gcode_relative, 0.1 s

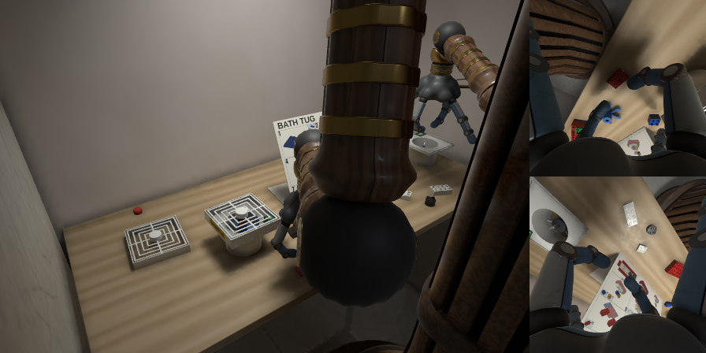R 390 -440 969, 0 0 -100, 0 100 0, 42, tips 0 -31 163, 146 0 157, 0 31 163, -146 0 157. L 279 136 825, 0 0 -100, 20 98 0, 51, tips 0 35 165, 146 0 158, 0 -35 165, -146 0 157. Base. Camera -222 566 1432, 73 -46 -51, -54 -84 -2

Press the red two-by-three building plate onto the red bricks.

T1 G91 G1 X0.0 Y0.0 Z0.0 A0.0 B0.0 C0.0 S41.9
T2 G91 G1 X0.0 Y-0.2 Z-1.7 A0.0 B0.0 C0.0 S50.4
